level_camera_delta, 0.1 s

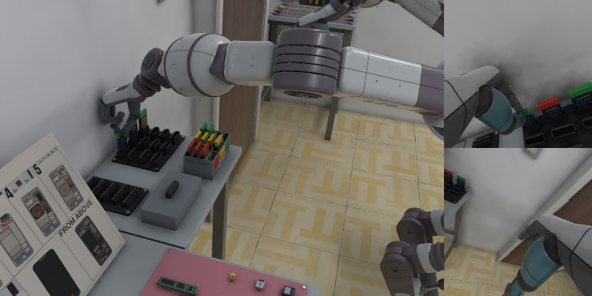R 298 498 1384, 0 100 0, -83 0 55, 119, tips 21 -14 152, 30 130 154, 6 130 155. L -267 643 1110, -10 100 2, 98 10 -17, 0, tips 22 -44 153, 24 -69 155, 9 -54 89. Base. Camera 738, 2 53 85, 100 -4 0

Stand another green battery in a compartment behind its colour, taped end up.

R500500500 L500491500t501494498i501507498m500500496 B500500500
